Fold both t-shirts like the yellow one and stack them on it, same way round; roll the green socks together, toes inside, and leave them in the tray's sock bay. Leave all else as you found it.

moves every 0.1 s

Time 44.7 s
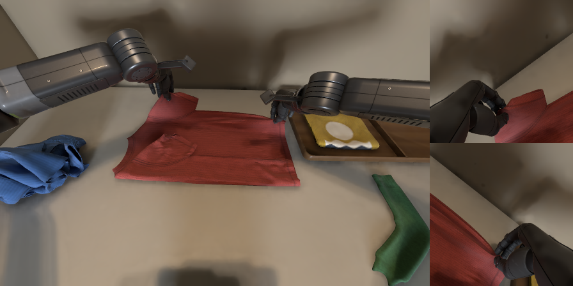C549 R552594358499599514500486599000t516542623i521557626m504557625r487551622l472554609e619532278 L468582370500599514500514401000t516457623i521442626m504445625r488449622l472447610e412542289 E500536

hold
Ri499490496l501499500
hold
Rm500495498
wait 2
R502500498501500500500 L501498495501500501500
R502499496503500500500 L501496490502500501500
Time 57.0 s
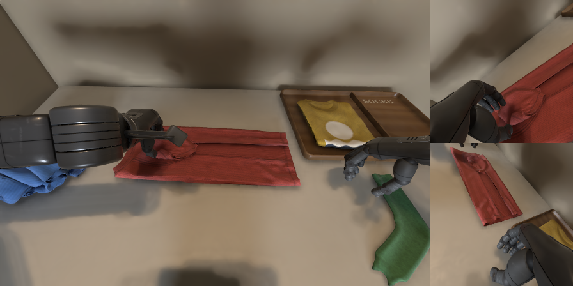C549 R584585299494598480438511577036t514521624i521573625m504572625r487573621l473575609e647547223 L468584323500598518500518402036t514479624i521427625m504428625r488427622l473425609e395543277 E500536

R469495503505475506500e496523544
R470496503505476505500e493516546
R473494503505477504500e492511545
R475494502505479503500e491505543
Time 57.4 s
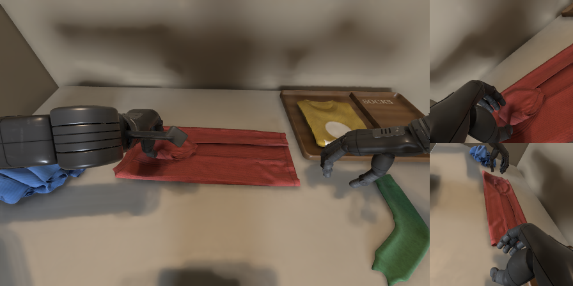C549 R571583301493599485415502553036t514521624i521573625m504572625r487573621l473575609e646553234 L468584323500598518500518402036t514479624i521427625m504428625r488427622l473425609e395543277 E500536

R478493501505480502500e490501542
R480493501505481501500e489496541
R481494500505482501500e488493539
R483494500505483500500e488491537
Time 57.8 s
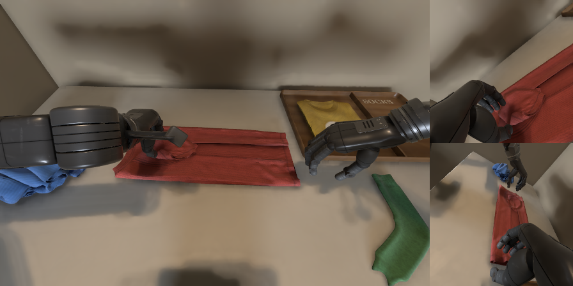C549 R562580302495599491404498529036t514521624i521573625m504572625r487573621l473575609e644552243 L468584323500598518500518402036t514479624i521427625m504428625r488427622l473425609e396543277 E500536

R486494499505485500500e487489535 L502501499
R488495500504487499500e487488534
R490495500504488499500e487485531
R492496500503490499500e487485529
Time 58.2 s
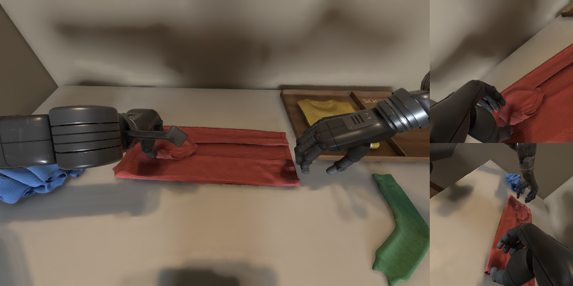C549 R557577302498600496401499511036t514521624i521573625m504572625r487573621l473575609e641548249 L468584323500598518500518402036t514479624i521427625m504428625r488427622l473425609e396543277 E500536

R494496499503491499500e488486526
R495498499502493499500e488487525
R497498500502494499500e488489524
R498499500502496500500
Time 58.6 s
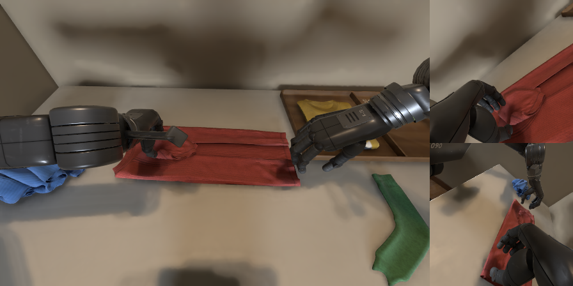C549 R555575302500600499400500501036t514521624i521573625m504572625r487573621l473575609e640545252 L468584323500598518500518402036t514479624i521427625m504428625r488427622l473425609e396543277 E500536

R499500499501497500500
hold
hold
R502501500
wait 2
